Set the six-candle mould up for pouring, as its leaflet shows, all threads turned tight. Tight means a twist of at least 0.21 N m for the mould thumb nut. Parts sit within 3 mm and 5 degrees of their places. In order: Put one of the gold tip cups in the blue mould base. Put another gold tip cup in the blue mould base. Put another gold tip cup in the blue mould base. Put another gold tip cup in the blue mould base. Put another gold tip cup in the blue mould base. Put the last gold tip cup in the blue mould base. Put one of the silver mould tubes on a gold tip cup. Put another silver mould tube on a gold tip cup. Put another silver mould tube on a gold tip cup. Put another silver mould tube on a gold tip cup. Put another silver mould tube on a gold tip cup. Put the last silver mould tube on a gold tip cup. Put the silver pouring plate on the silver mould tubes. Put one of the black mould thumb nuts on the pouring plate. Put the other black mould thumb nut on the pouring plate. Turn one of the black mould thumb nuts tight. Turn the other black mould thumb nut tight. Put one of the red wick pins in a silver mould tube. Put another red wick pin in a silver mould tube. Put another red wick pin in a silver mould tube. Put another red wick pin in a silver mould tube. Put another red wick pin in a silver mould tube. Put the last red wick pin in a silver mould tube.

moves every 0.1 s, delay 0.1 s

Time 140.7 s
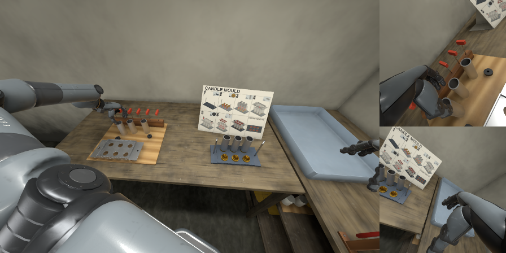C545 R622588294500600500532500595096t517487622i529606623m506607625r482607621e616554181 L392626395500600500455500411049t517486624i527421625m506421625r487460567e392535299 E527545

L496503501
hold
hold
hold
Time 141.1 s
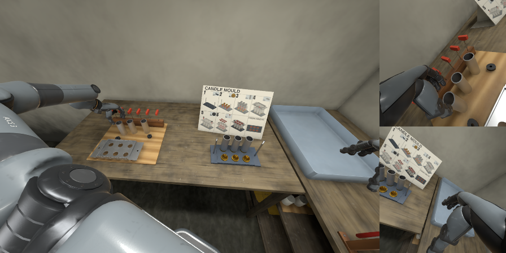C545 R622588294500600500532500595096t517487622i529606623m506607625r482607621e616554181 L388627396500600500455500411049t517486624i527421625m506421625r487460567e392537300 E527545

hold
L499508498
L498515497
L499516498
L499512499
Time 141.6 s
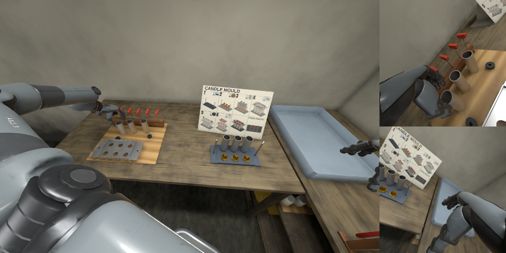C544 R622588294500600500532500595096t517487622i529606623m506607625r482607621e616554181 L388631395500600500455500411049t517486624i527421625m506421625r487460567e392538301 E527545

L500507499
hold
L500499500
hold
Lt500497500i500503500m500503500
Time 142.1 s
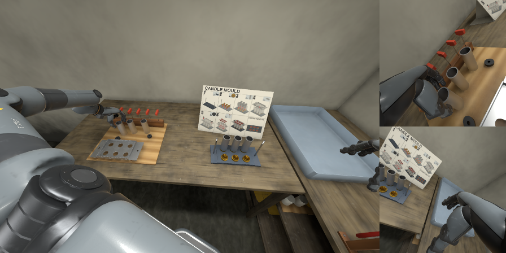C545 R622588294500600500532500595096t517487622i529606623m506607625r482607621e616554181 L388634395500600500455500411049t517486624i527421625m506421625r487460567e392540302 E527545

Lt500495500i500505500m500506500
Lt500495500i499505500
Lt500495500i499506500m500506500
Lt500496500i499506500m500506500
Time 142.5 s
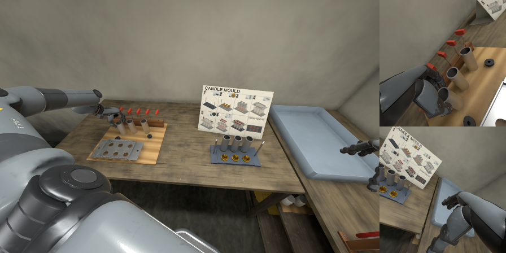C545 R622588294500600500532500595096t517487622i529606623m506607625r482607621e616554181 L388634395500600500455500411040t517482624i526425625m506426625r487460567e392540302 E527545

Lt500496500i499506500m500506500
Lt500501500i499506500m500506500
Lt500495499i500503499m500502499
Lt501487498i500505499m500504498r500500498
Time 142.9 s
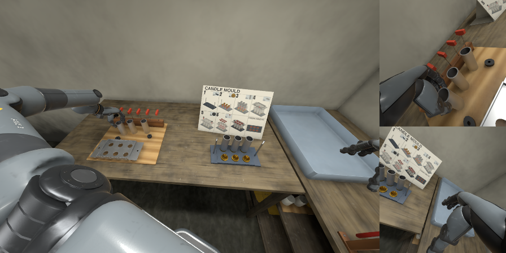C545 R622588294500600500532500595096t517487622i529606623m506607625r482607621e616554181 L388634395500600500455500411034t517482624i526431625m506431625r487460567e392540302 E527545

Lt502479496i500506498m500506497r500500497
L500499500t502480496i499508498m500507497
L500494500t502480495i499510497m500510496r500500497
L500486500i499511497r500500497
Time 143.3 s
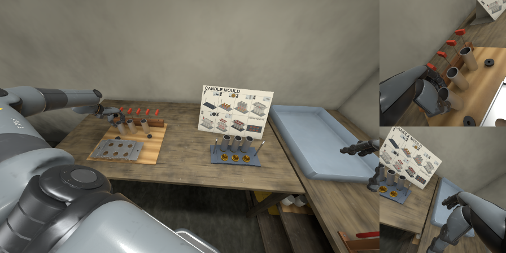C545 R622588294500600500532500595096t517487622i529606623m506607625r482607621e616554181 L388634395500600500455500411031t517478624i526430625m506431625r487460564e392540301 E527545

L501475500500501500500m500510497
L503465498500502500500r500500497
L507455496500503500500
L512451493500505499500
